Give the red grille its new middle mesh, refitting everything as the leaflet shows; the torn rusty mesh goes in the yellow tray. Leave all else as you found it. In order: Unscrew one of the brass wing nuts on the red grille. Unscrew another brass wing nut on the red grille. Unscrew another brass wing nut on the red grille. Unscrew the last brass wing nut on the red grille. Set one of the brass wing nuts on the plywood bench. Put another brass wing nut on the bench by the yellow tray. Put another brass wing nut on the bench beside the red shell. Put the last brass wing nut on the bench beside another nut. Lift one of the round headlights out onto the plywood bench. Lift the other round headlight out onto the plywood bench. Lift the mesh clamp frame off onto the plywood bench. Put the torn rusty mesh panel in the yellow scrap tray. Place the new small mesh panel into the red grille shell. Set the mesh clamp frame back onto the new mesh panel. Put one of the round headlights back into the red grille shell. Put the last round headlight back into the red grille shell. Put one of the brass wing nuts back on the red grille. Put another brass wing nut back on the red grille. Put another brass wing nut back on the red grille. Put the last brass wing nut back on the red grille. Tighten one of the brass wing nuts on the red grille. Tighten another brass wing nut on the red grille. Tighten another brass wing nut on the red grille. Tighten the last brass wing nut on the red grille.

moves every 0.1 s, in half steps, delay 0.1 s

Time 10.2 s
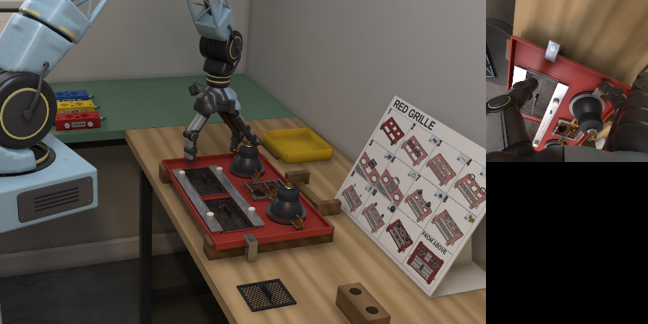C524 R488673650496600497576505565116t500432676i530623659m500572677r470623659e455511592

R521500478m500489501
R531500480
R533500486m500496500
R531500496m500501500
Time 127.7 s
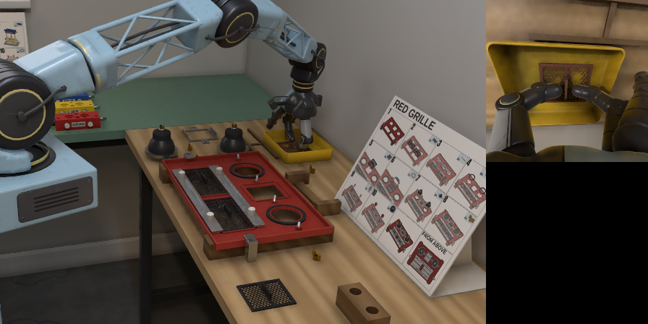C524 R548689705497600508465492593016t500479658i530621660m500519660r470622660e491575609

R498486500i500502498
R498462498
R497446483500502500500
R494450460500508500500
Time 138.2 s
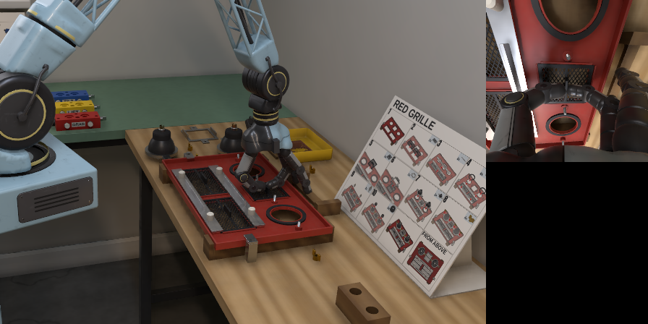C524 R522682615508600502593492535000t500486657i530595676m500509660r470596676e466513583

hold
hold
Rm500496499
Rt500501500m500499500
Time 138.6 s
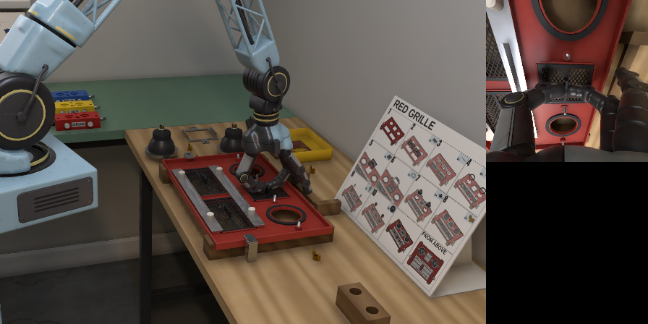C524 R522682615508600502593492535000t500486657i530595676m500509660r470596676e467513582

Rt500499500m500500499
Rm500501500
R500500500t500499500
Rt500498500m500501500
Rt500496500m500503500
Rt500492500i500510495m500509499r500510495
Ri500517491r500517490
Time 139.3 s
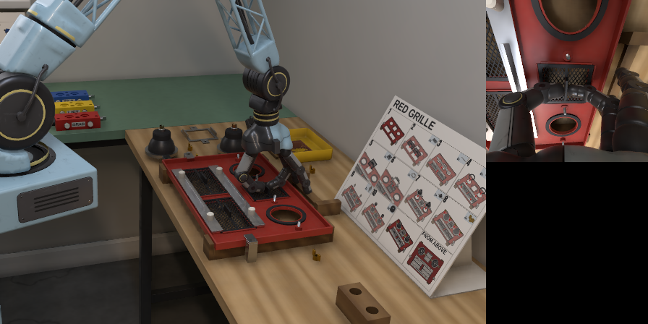C524 R522682616508600502593492535006t500483658i530595676m500512660r470596676e467513582

Rt500494500i500520488m500505500r500517490
Ri500516489r500515490
Rt500497501i500513490r500513490
Ri500509493
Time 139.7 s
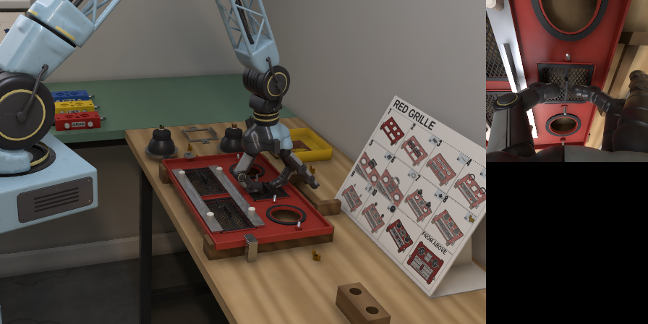C524 R522682616508600502593492535019t500477657i530616664m500519660r470617664e467513582

Ri500506495r500505495
R500498500t500499501r500505496
R500486500t500500501
R500470500t500501500i500501499
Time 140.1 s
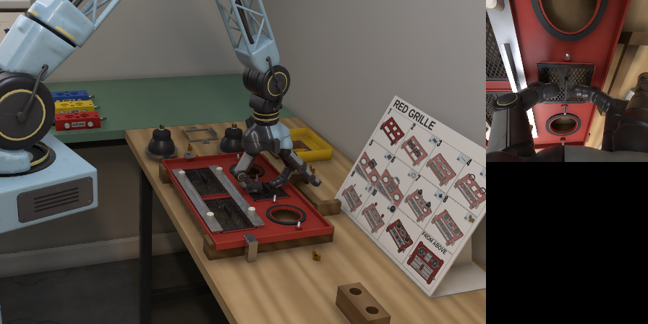C524 R522682616507600502593492535020t500475658i530624658m500519660r470621661e466513582

R500454500t500503500r500504496
R500448500t500504500e476472477
R500454500e478474479
R500464498r500504496e482482486
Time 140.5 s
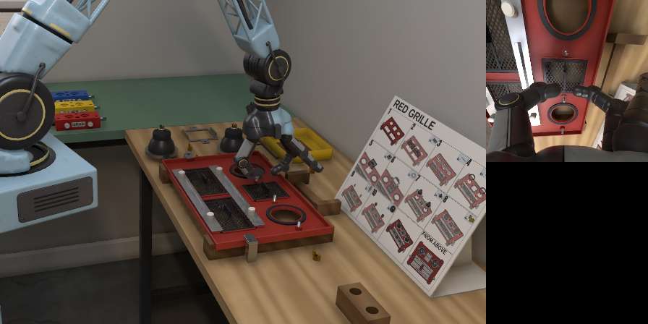C524 R522672616508600503593492535017t500478658i530625657m500519660r470622660e462508578

R500480500r500503497e489490494
Re498498498
hold
hold
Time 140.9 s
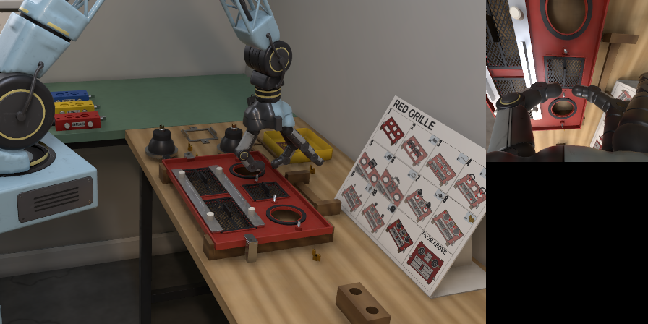C524 R522668616508600502593492535016t500479658i530625657m500519660r470621660e459505576

Rr500505496
Rt500492508i500495504m500508508
Rt500473518i500485512m500530519
Rt500447520i500474517m500549519r500501499
Rt500440511i500472517m500556510
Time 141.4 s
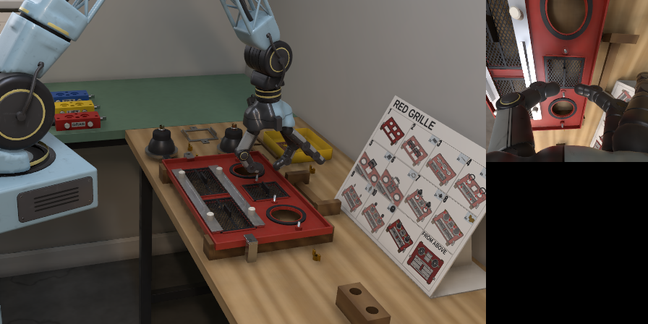C524 R522668616508600502593492535034t500471667i530619661m500529670r470625657e460505576

Ri500480511m500538501
Rm500522497
Rt500488496m500511497
Ri500498500
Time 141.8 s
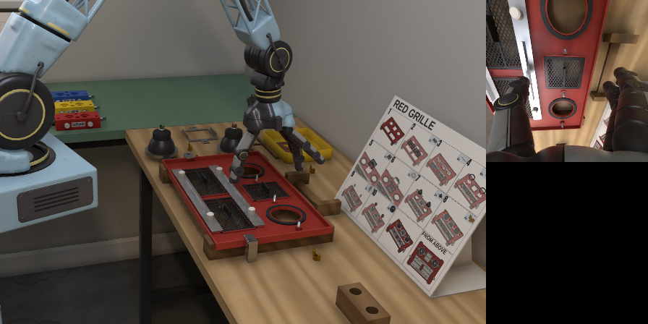C524 R522668616508600502593492535147t500414678i530592678m500584680r470625657e460505576

R497498504t500497498i500497500m500500499
R491496525t500503499i500494500m500495500
R482494549t500507500i500492500m500491500
R471492574498500502500t500509500i500491500m500490500
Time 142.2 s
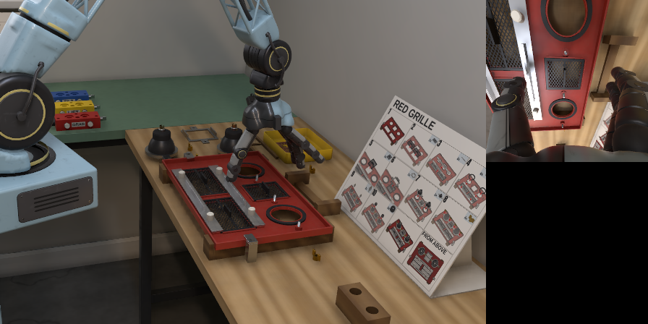C524 R521668618508600503593492535152t500410676i530588679m500587678r470625657e459505577

R464488591t500510499i500490499m500490499
R462488598500500502500t500509499i500490499m500490499
R462488598t500507500i500490500m500490500
R462488598500500502500t500506500i500490500m500490500
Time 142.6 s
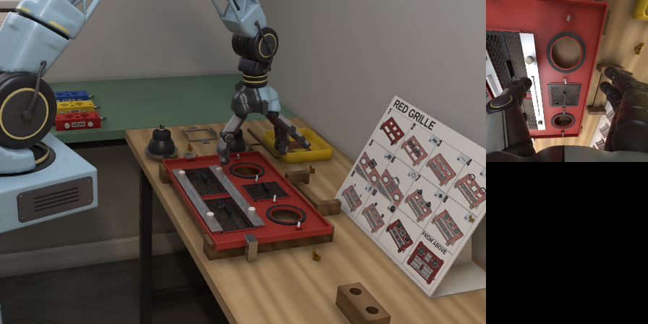C524 R514666636506600501594493535128t500422676i530574678m500573678r470625657e453507586

R460486598500498502500t500507500i500495500m500494500
R462488598502498502500t500508499i500495500m500495500
R462488598502500502500t500508499i500496500
R462490598499500504500t500499500m500496500r500498501
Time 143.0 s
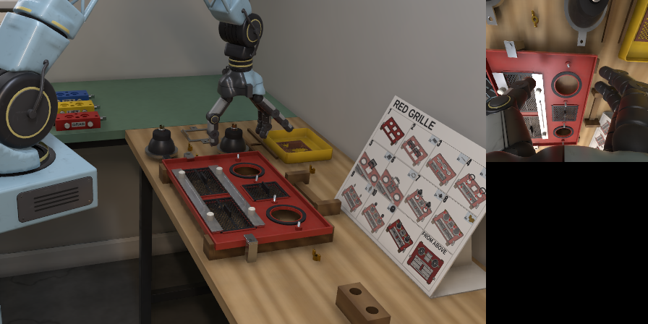C524 R505663657505600501593495535111t500430676i530566678m500564678r470625657e448510596

R462490600t500497500i500499500m500499500r500499500
R462496598t500501500i500499500r500501499
R462498598502500502500t500501500
R462506597t500505500i500497500m500498500r500499502
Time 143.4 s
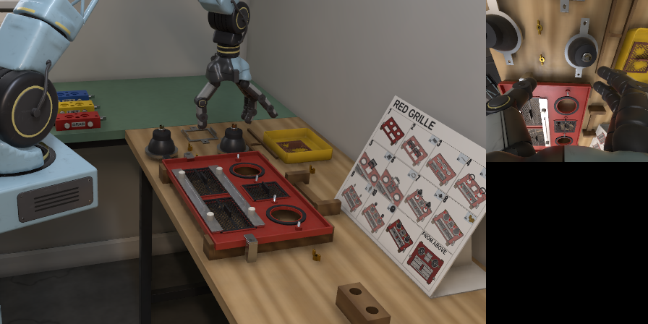C524 R496661679503600500594497535108t500430676i530563678m500562678r470624657e443515606

R465518595i500499500m500501500r500500501
R463534593500498502500i500501500m500501500
R466546589i500501500
R469556584
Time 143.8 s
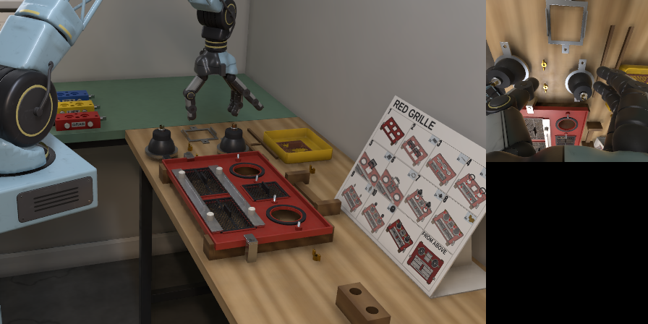C524 R486665700501600500593499535104t500434676i530562678m500562678r470625657e441526618

R468556577502500500500r500501499
R475546564
R482534547
R491516525502500500500r500502498
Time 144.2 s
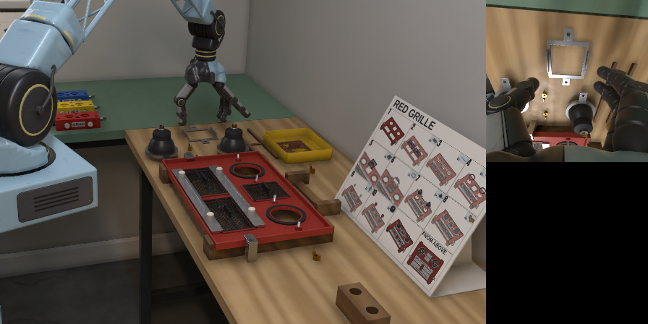C524 R479676716500600499593500536104t500435676i530562678m500562678r470623658e439540630

hold
hold
hold
R500516500
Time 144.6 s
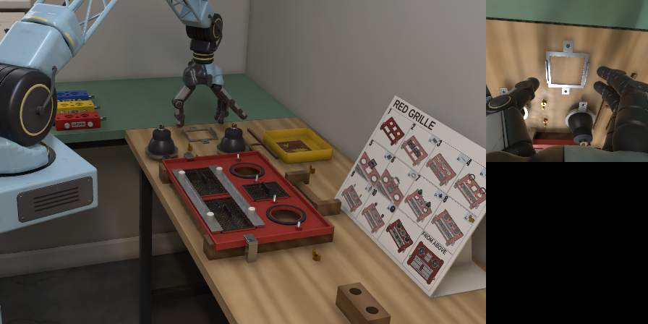C524 R478679719500600500593500536104t500435676i530562678m500562678r470623659e439543632

R500530498
R500532498
R500524500
R500520500
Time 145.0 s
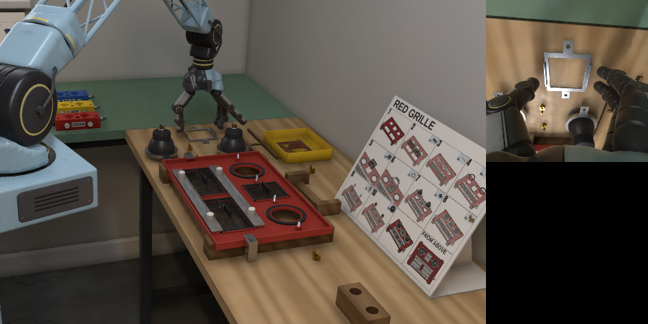C524 R478683719500600500593500536104t500435676i530562678m500562678r470623659e440546634

R500518500
hold
hold
Rt500502500i500498500m500498500r500502498
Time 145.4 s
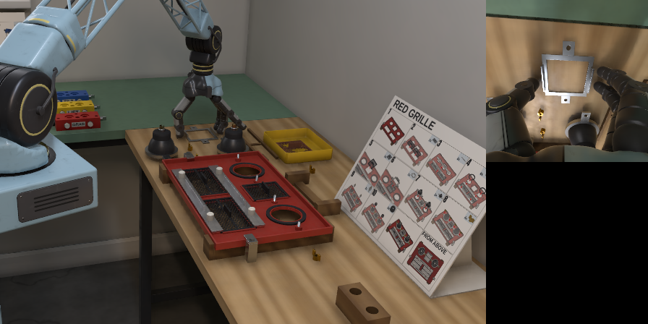C524 R478687719500600500593500536104t500435676i530562678m500562678r470623659e440548635

Rt500505500i500495500m500495500
Ri500495500m500495500
Rt500504500i500495500m500495500
Ri500495500m500495500
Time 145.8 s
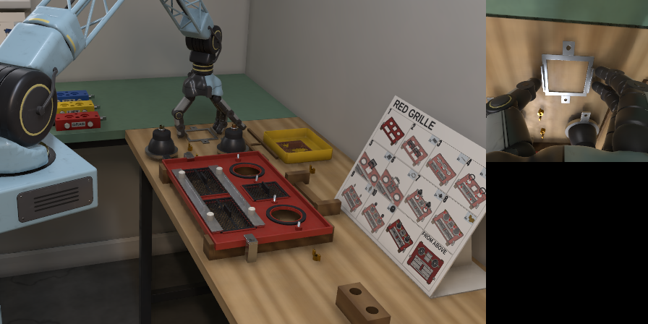C524 R478687719500600500593500536096t500439676i530558678m500558678r470622660e440548635

Rt500502500i500495500m500495500
Rt500503500i500495500m500495500
Rt500504500i500495500m500495500
Rt500499500i500499500m500499500
Rt500507500i500495500m500494500r500501499
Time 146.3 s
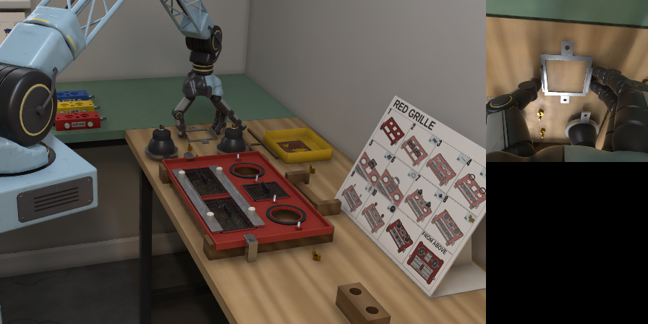C524 R478687719500600500593500536089t500440676i530553678m500553678r470622660e440548635

Rt500516499i500489499m500489499r500497502
Rt500522499i500484499m500484499r500494505
Rr500493506
Rt500522498i500483498m500482498r500494504
Rr500495503
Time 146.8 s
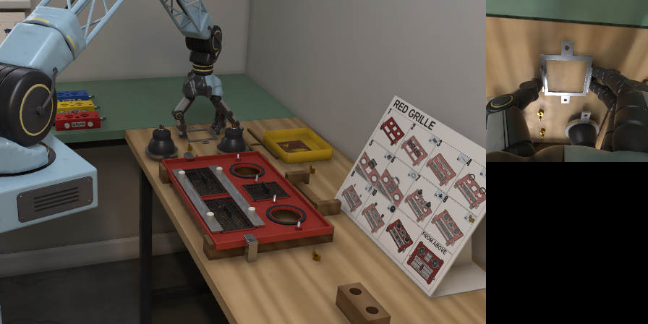C524 R478687719500600500593500536086t500443676i530552678m500552678r470612667e440548635

Rr500495503
Rr500493504
Rr500492504
R500488500
R500474498r500494503
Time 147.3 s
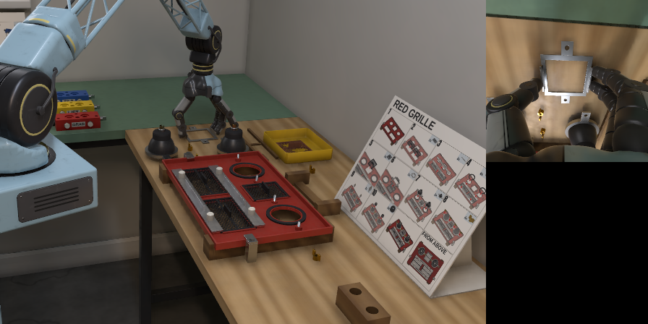C524 R478687719500600500593500536086t500443676i530551678m500552678r470602673e440548635

R504452493r500493503
R507436483
R516426462
R524426442
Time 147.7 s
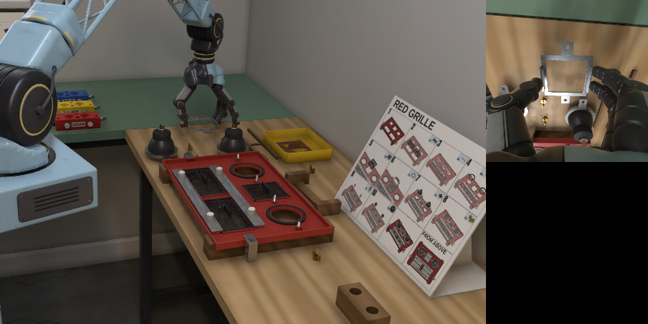C524 R479676717500600500593500536086t500443676i530551678m500552678r470595676e439541631

R529432426
R530440420
R534460413
R537478405
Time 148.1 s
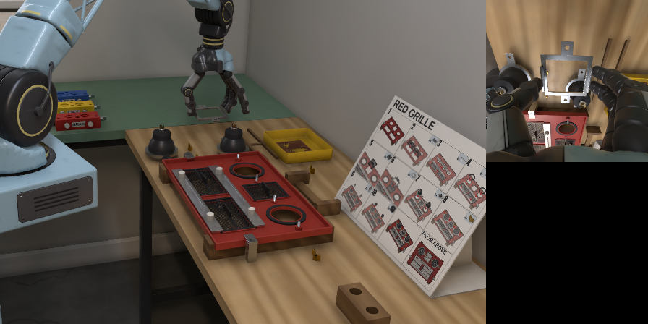C524 R486662701501600501593499536086t500443676i530551678m500552678r470595676e440526619

R540492402
R538496403
R538500403
R538500402
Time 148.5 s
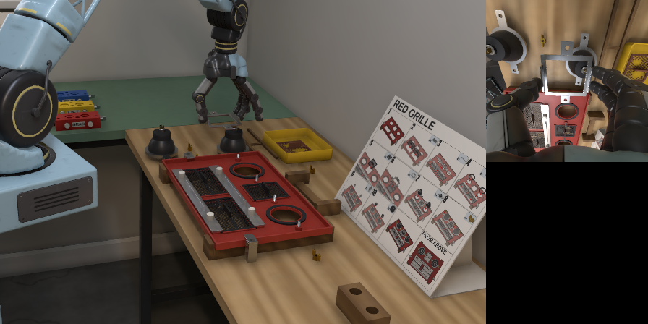C524 R495660680501600500593499536086t500443676i530551678m500552678r470595676e444517608

R538502402
R538506402
R538512403
R538516403
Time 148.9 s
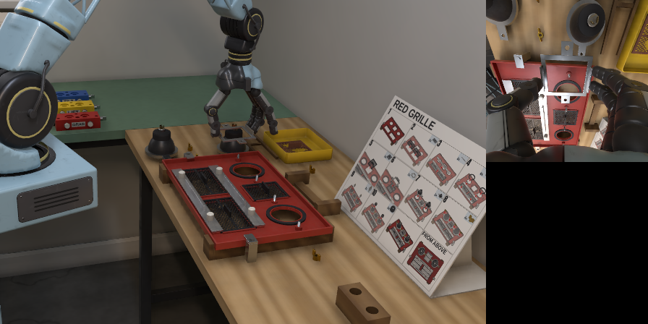C524 R504662659500600500593499536086t500443676i530551678m500552678r470595676e449511597

R537516405
R537514405
R538516403
R538516403500502502500
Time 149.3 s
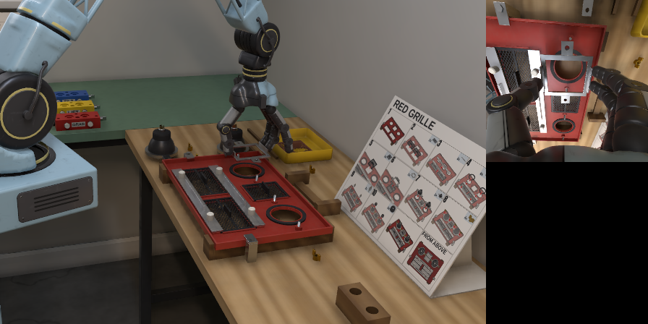C524 R513665638500600500593500536086t500443676i530551678m500552678r470595676e454509588

R538516403
R535516407
R527518428
R520520453
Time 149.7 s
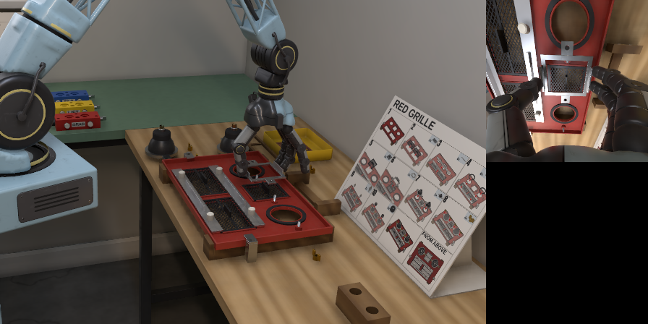C524 R521669618499600500594500535086t500443676i530551678m500552678r470595676e461508579

R511512478
R502504492
hold
hold
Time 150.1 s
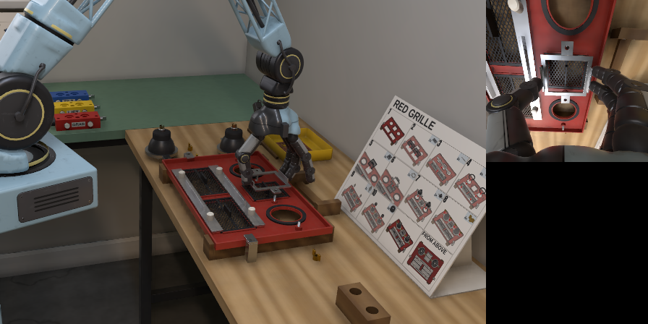C524 R523671614499600500594500535086t500443676i530551678m500552678r470595676e465509577

R500504498500502500500
R500506498500504500500
R500510498
R500510500
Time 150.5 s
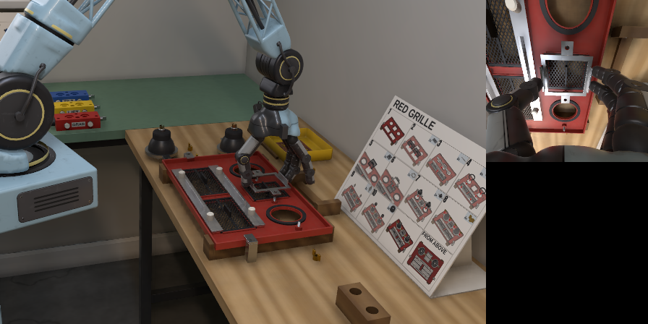C524 R523673613499600500594500533086t500443676i530551678m500552678r470595676e465509577

R500512500
R500512500
R500514500
R500514500
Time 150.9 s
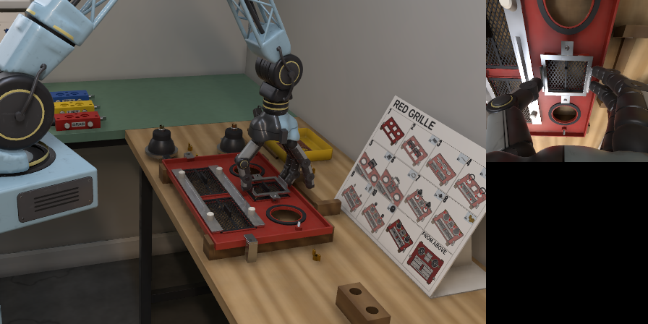C524 R523675613500600500594500533086t500443676i530551678m500552678r470595676e466511578

R500510500
hold
hold
Rt500516499i500487499m500487499
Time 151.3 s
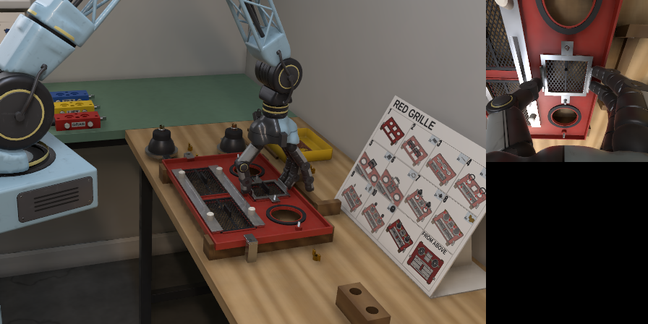C524 R523677613500600500594500533087t500442676i530552678m500552678r470595676e467512579

Rt500505500i500496500m500495500
Rt500499500i500501500m500501500
hold
Ri500501500m500501500
Rt500499500i500501500m500501500
Rt500497500i500503500m500503500
Rt500496500i500504500m500504500
Rt500496500
Rt500499500
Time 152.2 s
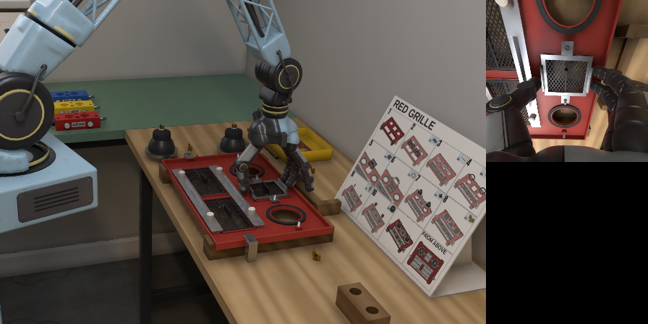C524 R523677613500600500594500533093t500439676i530555678m500555678r470595676e467512579

Ri500503500m500503500
hold
R500496500t500501500i500503500m500503500
R497478504i500504500m500504500
R490460510t500497500i500499500m500499500r500530481
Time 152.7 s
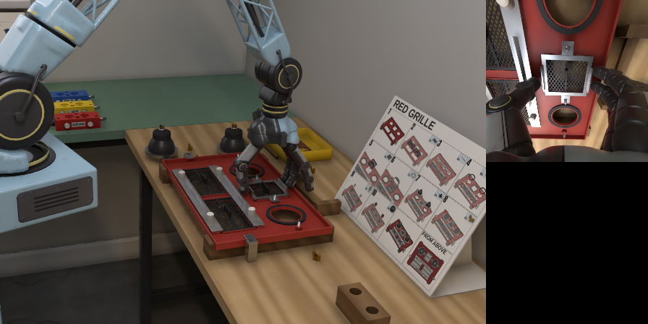C524 R523677613500600500594500533095t500438676i530556678m500557678r470595676e467512579

R470460529t500499500i500495500m500495500
R449470549t500504500
R434482564t500507500i500496500m500495500
R429486571t500508500
